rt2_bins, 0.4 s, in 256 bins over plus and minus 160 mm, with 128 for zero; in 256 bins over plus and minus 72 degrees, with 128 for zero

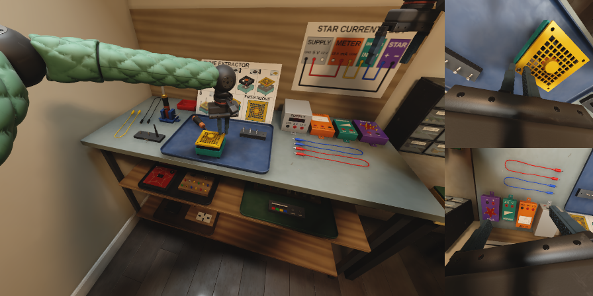R 672 -586 1146, 0 0 -100, 0 100 0, 110. L 735 -79 879, 0 0 -100, -6 100 0, 15. Camera 147 -14 1260, 78 -8 -62, -11 -99 0

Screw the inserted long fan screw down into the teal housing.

0 128 128 128 128 128 128 0 128 128 128 128 128 210 220
